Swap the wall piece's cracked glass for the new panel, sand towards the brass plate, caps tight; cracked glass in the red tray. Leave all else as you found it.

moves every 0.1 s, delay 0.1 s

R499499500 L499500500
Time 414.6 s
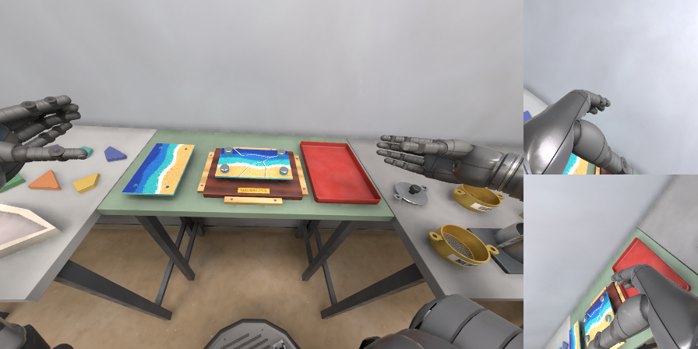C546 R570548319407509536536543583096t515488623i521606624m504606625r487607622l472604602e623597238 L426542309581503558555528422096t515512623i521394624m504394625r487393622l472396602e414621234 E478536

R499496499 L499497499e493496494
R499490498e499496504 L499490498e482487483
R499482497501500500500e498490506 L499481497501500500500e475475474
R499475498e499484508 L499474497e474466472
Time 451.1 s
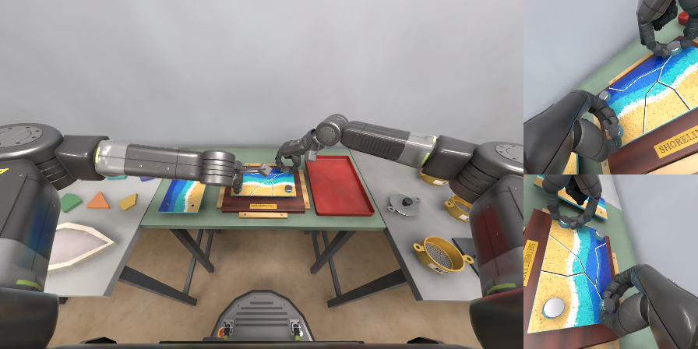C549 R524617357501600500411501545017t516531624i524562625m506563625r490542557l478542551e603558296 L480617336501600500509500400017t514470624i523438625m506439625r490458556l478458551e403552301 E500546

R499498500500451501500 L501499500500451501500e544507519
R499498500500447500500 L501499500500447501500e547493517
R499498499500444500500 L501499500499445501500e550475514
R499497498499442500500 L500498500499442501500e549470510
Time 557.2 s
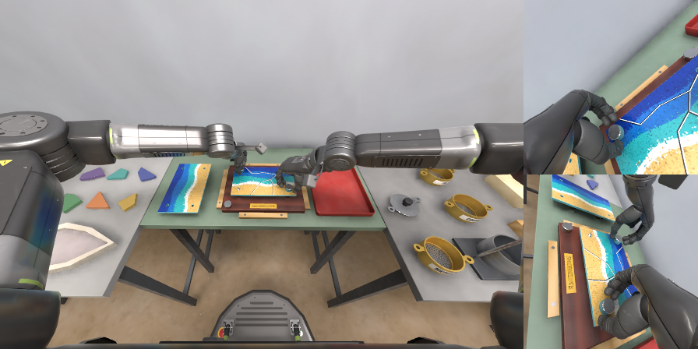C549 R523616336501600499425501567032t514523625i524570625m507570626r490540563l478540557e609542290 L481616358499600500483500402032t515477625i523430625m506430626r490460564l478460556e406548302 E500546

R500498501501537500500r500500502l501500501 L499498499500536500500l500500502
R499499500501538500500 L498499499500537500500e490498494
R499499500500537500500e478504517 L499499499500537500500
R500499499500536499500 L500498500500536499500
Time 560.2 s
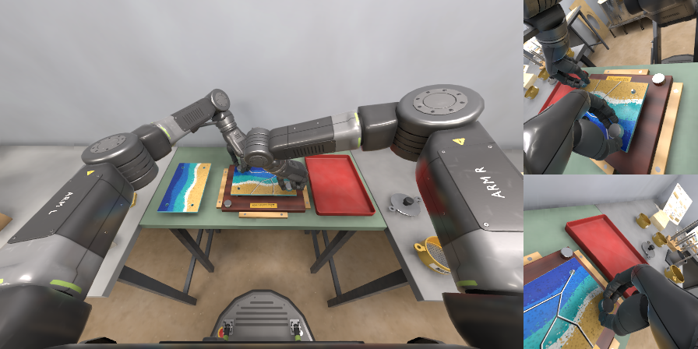C550 R523616336500600500596500527020t515528625i524564625m507563626r490540566l479539559e568541308 L481615357499600500426500567020t515472625i524436625m507437626r490460566l479461560e431563309 E500546

R500499499500481500500i500495500 L499499499500481500500t501486497i500503499m500504498r500500498l500500498e476501494
R499499499500466500500t500503500i500499500m499497499 L499499499501466500500t501481494i499504498m499507497r500500497l501500497
R500499498500454500500t500509498i499498499m499493498r500500498l500500499 L500499499501453500500t502486496i499504499m499506498
R500499498500447500500t501513497i499496498m499491497r500500497l500500497e534485488 L500499498501446499500t502486496i499506498m499507497r500500497l501499497e447498480
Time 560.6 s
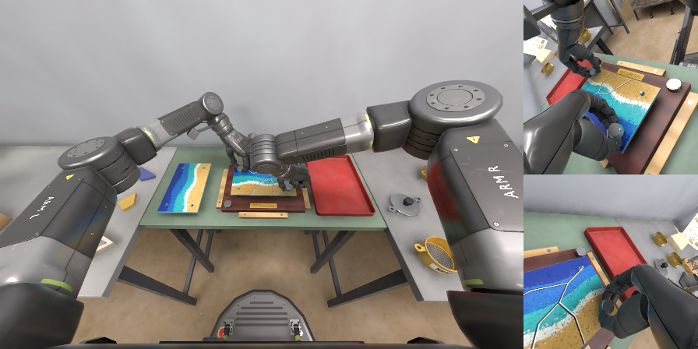C550 R523616336500600500583500556020t515527624i524562626m506562625r490540566l479539559e572540307 L481616357499600500408499539018t514469624i524436625m506437625r490460564l479461558e421564307 E500546

R500499498500446500500t500514496i499493497m500491497 L501498498501446499500t503484495i499508498m500508497r500500497
R500498499500450501500t500514496i499492497r500500497e538489483 L501498499501450499500t502483495l500500498e466481484
R501499499500455501500t499515496m500490496r500500497l501501498 L501498499500456499500r500500497l500500498
R501498499500458501500l501501498 L501498499500458499500l500500498
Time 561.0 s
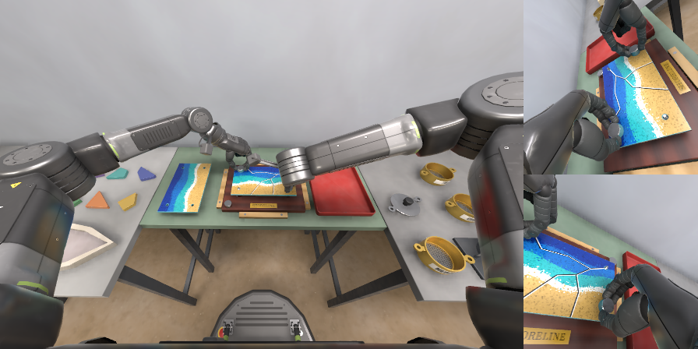C550 R523616336500600500527500596017t516529624i524562625m506561626r490540562l479539556e586535302 L481616358499600500404499471017t514469624i524436625m506438625r490460561l479461555e403561300 E500546

R501499498500461501500r500500497l501501498e531498483 L502499499501461499500e492478496
R501498499500463501500l500500498 L502499499501462499500t503483495r500499497l500499498
R501499499500463501500r500501497l500500498 L501499499500462500500e505483503
R501499498500461501500 L501499499500460500500
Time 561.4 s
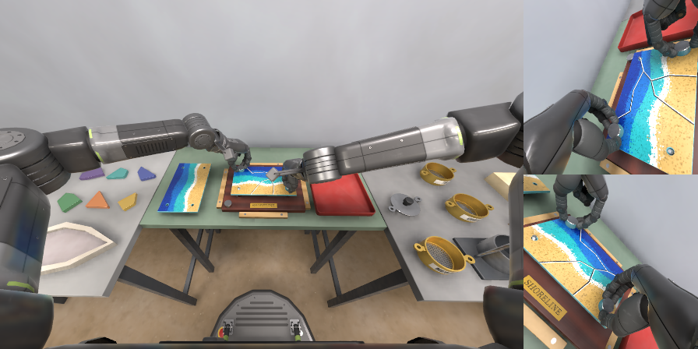C550 R523616336500600500474500597017t516530624i524562625m506561626r490540559l479540554e598534296 L481616357500600500432500427017t514469624i524437625m506438625r491459558l479460553e399553298 E500546

R501499498499458500500t498514496l500501498e510485488 L501499499500457500500
R501499498499460501500e497472492 L501499500500459500500t504482494r499499499l500499499
R500499499500469501500r499501499 L501498500500467500500
R501498500500476501500e491486500 L501498500501474500500
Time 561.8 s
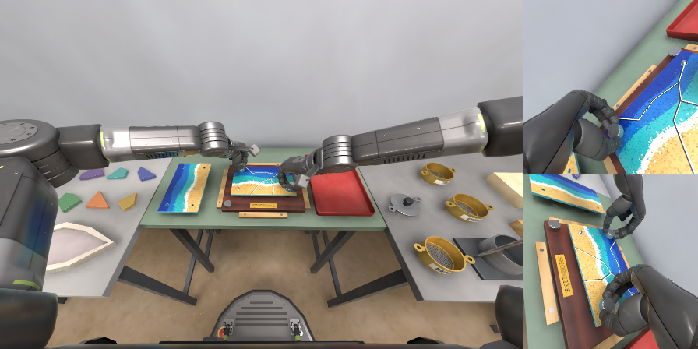C550 R523616335501600499428501569017t516530624i524562625m506562626r490541557l479541552e602528291 L481616357500600500479500402017t514470624i524437625m506438625r490459557l478459551e403550300 E500546

R500499500500479500500e506509500 L501499500500477501500
R500499500500479501500r500501499l500501499 L501499500500478501500r500498499
R500499499500476501500t498510497i499495498m500492497e521546500 L501499500500475501500
R500499499500469500500t498509497i499495499r500501499e519558500 L501499500500469500500
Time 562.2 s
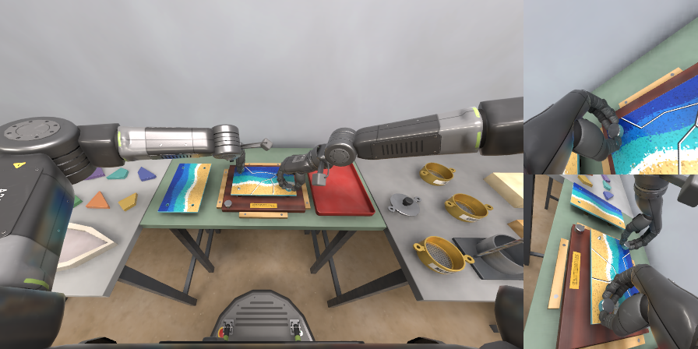C549 R523616336500600500411500545017t515530624i524562625m506561626r490542556l478542551e603530291 L481616357500600501510500400017t514469624i524437625m506438625r490457556l478458551e410551304 E500546

R500498499500464500500m500493497e509557504 L501499500500464500500
R501498499500458501500t499510497i499496499 L501499500499458500500
R501499499500451501500 L501499501499450501500e546506513
R500499499500455501500t500511497i499494498m500491497 L500499500499455501500
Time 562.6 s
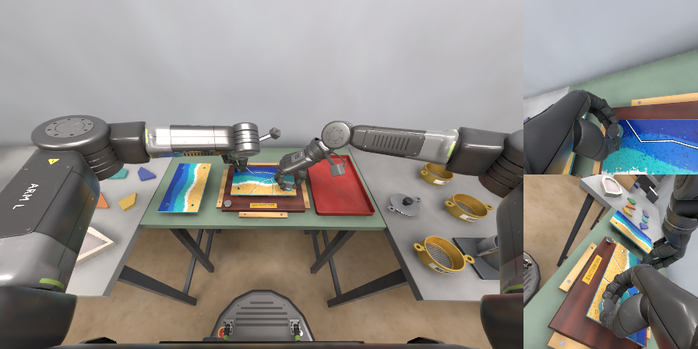C550 R523616336500600500400500496018t515529624i524562625m506562626r490543556l478542551e607550293 L481616357501600500557500418017t514470624i524437625m506438625r490457556l478458551e420553308 E500546

R500498499500473501500t500513496m500490496 L500498500500473501500
R500498499500490500500t499511497m500492497
Rt499510498i499495499
hold
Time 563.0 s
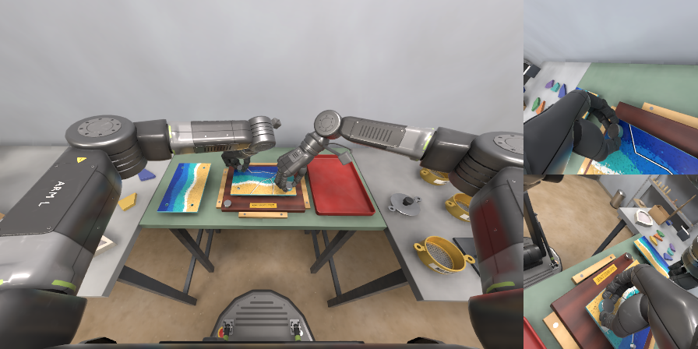C550 R523616336500600500407499464017t515529624i524561625m507562626r490543556l478542551e601555297 L481615357500600501580500440017t513470624i524437625m506438625r490457556l478458551e430554310 E500546

L500499499500500500500
Rt500510497 Lt506482495
hold
hold
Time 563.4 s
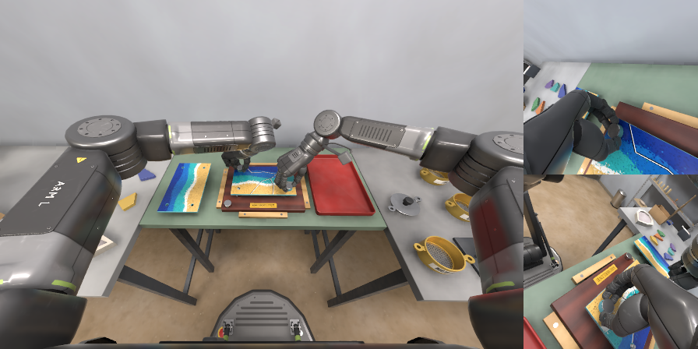C550 R523616336500600500407500464018t514529624i524561625m507562626r490543556l478542551e600554297 L481615357500600501580501440017t514469624i524437625m506438625r490457556l478458551e430554310 E500546

R500499500500502500500t500509497i499496498m500493497 L500499500499501500500t505483495m500507498
R500499500500505500500t500504499i500498499m500497499 L500499500499503501500t502493498i499503499m500503499
R500498499500511500500t500500501i500501500m500501500 L500498500499510501500t499500500i500499500m500499500
R500498499500519500500t500499500 L500499500499518500500t500501500
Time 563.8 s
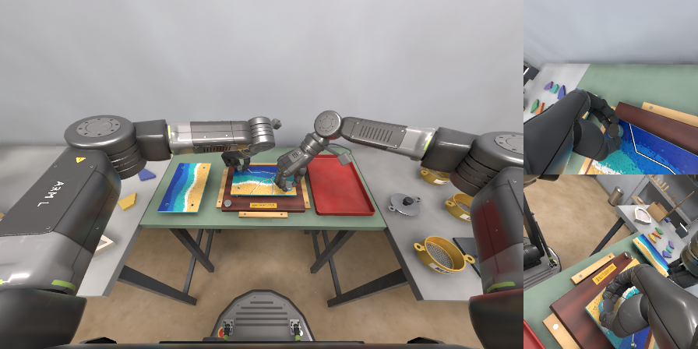C550 R523616336500600499405500468019t515528624i524562625m507562626r490543556l478542551e601554297 L481615357500600501578501437018t514470624i524437625m506437626r490457556l478458551e430554310 E500546

R501499500501532499500t500498500i500502500m500502500 L499499500499533500500t500502500i500498500m500498500
R500499499501544499500t500498500i500502500m500502500e519475484 L499499499499544500500t500502500i500498500m500498500e463491490
R500499499501544500500t500496500i500504500m500503499e513467487 L499498498500544500500t500503500i500496500m500496500
R499498498500538501500i499506500m500507499r500500503l500498503 L499498498500538500500t500505499i500496500m500495499r500502504l500500503
